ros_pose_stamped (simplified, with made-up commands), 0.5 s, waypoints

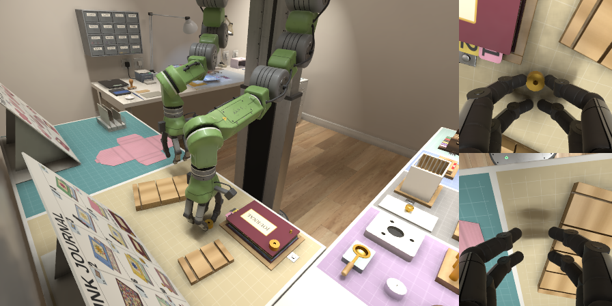R 454 -15 73, 0 0 -100, 22 98 0, 34, tips 18 -25 147, 18 25 147, -18 25 146, -18 -25 147. L 570 228 19, 0 1 -100, 99 13 0, 21, tips 18 18 147, 18 -19 146, -18 -10 144, -18 10 144. Base. Camera 937 581 518, -69 -53 -49, -63 78 5
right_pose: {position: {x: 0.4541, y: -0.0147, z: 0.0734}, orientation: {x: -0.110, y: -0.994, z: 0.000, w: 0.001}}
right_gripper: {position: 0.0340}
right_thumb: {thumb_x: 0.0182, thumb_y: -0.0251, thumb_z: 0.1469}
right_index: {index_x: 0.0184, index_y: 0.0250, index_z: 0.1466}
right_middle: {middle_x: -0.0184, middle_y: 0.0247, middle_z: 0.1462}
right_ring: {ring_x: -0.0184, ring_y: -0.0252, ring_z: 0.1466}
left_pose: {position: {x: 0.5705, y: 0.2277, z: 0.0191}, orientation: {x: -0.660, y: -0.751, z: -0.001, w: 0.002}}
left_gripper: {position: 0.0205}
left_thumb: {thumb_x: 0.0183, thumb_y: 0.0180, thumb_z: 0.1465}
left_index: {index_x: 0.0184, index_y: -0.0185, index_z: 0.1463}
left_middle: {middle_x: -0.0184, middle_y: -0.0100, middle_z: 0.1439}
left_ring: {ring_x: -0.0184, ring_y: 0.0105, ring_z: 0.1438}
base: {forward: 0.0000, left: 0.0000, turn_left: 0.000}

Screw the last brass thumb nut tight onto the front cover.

right_pose: {position: {x: 0.4540, y: -0.0149, z: 0.0734}, orientation: {x: -0.110, y: -0.994, z: 0.000, w: 0.001}}
right_gripper: {position: 0.0343}
right_thumb: {thumb_x: 0.0182, thumb_y: -0.0258, thumb_z: 0.1468}
right_index: {index_x: 0.0184, index_y: 0.0249, index_z: 0.1459}
right_middle: {middle_x: -0.0184, middle_y: 0.0248, middle_z: 0.1462}
right_ring: {ring_x: -0.0184, ring_y: -0.0245, ring_z: 0.1465}
left_pose: {position: {x: 0.5701, y: 0.2273, z: 0.0342}, orientation: {x: -0.660, y: -0.751, z: -0.002, w: 0.002}}
left_gripper: {position: 0.0055}
left_thumb: {thumb_x: 0.0183, thumb_y: 0.0152, thumb_z: 0.1452}
left_index: {index_x: 0.0184, index_y: -0.0127, index_z: 0.1443}
left_middle: {middle_x: -0.0184, middle_y: -0.0118, middle_z: 0.1442}
left_ring: {ring_x: -0.0184, ring_y: 0.0122, ring_z: 0.1441}
base: {forward: 0.0000, left: -0.0002, turn_left: 0.000}
